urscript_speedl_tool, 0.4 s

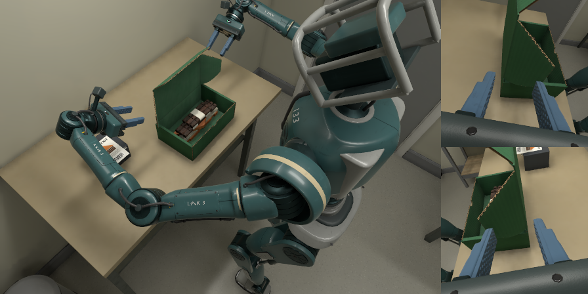R 21 760 966, -47 49 -73, -84 -2 53, 49. L -231 761 638, 59 51 62, 72 1 -69, 49. Base. Camera 973, 4 82 57, 100 -5 0

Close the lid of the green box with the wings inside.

speedl(in_tool([0.011, 0.002, 0.021, 0.02, 0.00, -0.02]), a=5) # right
rq_move(141) # right
speedl(in_tool([0.016, 0.001, 0.021, 0.01, 0.00, 0.00]), a=5) # left
rq_move(141) # left
set_base([0.000, 0.000, 0.000])
